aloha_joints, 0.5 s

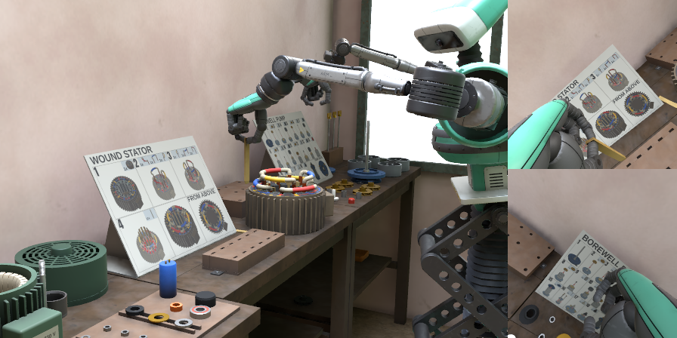R joints 147 82 -121 96 84 -80 27, 501 -473 1064, -12 3 -99, 96 -26 -12, 12, tips 18 28 107, 17 67 107, 7 43 74, -10 40 65, -22 39 59. L joints 120 70 -103 100 92 -53 8, 585 295 1036, 11 -3 -99, -92 38 -12, 0, tips 17 -36 106, 19 -52 108, 6 -44 65, -10 -42 58, -22 -41 52. Torso joints 221. Base. Camera 260 1711 1250, 21 -96 -18, -98 -21 1
[2.099, 1.226, -1.792, 1.737, 1.598, -0.927, 0.147, 0.00, 0.017, -0.036, 0.106, 0.019, -0.052, 0.108, 0.006, -0.044, 0.065, -0.010, -0.042, 0.058, -0.022, -0.041, 0.052, 2.567, 1.435, -2.112, 1.669, 1.463, -1.393, 0.477, 0.12, 0.018, 0.028, 0.107, 0.017, 0.067, 0.107, 0.007, 0.043, 0.074, -0.010, 0.040, 0.065, -0.022, 0.039, 0.059, 0.221, 0.000, 0.000, 0.000]

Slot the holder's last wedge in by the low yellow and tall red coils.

[2.106, 0.995, -1.810, 1.787, 1.611, -0.866, 0.241, 0.00, 0.018, -0.040, 0.104, 0.020, -0.048, 0.106, 0.006, -0.044, 0.065, -0.010, -0.042, 0.058, -0.021, -0.041, 0.053, 2.568, 1.434, -2.112, 1.668, 1.465, -1.393, 0.476, 0.13, 0.017, 0.028, 0.107, 0.017, 0.067, 0.107, 0.007, 0.043, 0.074, -0.010, 0.040, 0.065, -0.021, 0.039, 0.059, 0.220, 0.000, 0.000, 0.000]
